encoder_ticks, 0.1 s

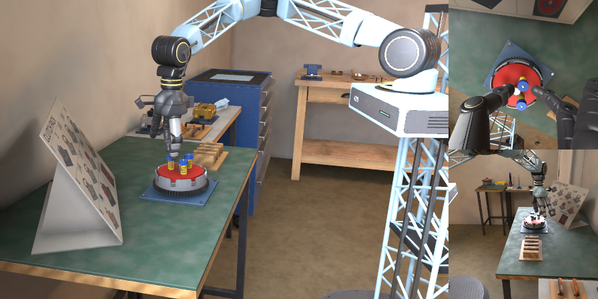R joints 45 70 70 103 106 -67 -55, 730 2 979, 1 -1 -100, 28 -96 1, 32, tips 0 -29 176, 30 122 159, 0 26 178, -30 124 157. Torso joints 630. Base. Camera 664 1191 1353, -7 -95 -30, -100 6 3
2555,2848,2843,3214,3252,1284,1425,32,0,-29,176,30,122,159,0,26,178,-30,124,157,630,0,0,2048

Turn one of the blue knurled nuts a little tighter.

2554,2858,2838,3214,3240,1289,1383,32,0,-29,176,30,126,156,0,26,178,-30,125,157,630,0,0,2048
